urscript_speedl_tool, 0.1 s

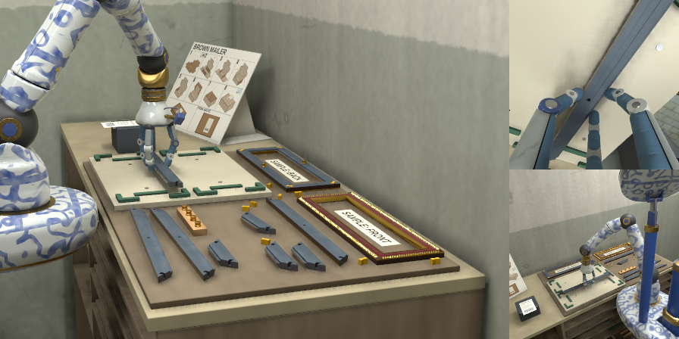R -244 490 2018, -1 100 -1, -95 -1 -31, 39, tips 0 -28 152, 24 14 152, -24 13 153. Base. Camera 554, 0 25 97, 100 0 0

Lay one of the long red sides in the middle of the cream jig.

speedl(in_tool([-0.004, 0.000, 0.017, -0.03, 0.11, 0.02]), a=5)
rq_move(212)
set_thumb([0.000, 0.000, 0.000])
set_index([0.000, 0.000, 0.000])
set_middle([0.000, 0.000, 0.000])
set_base([0.000, 0.000, 0.00])
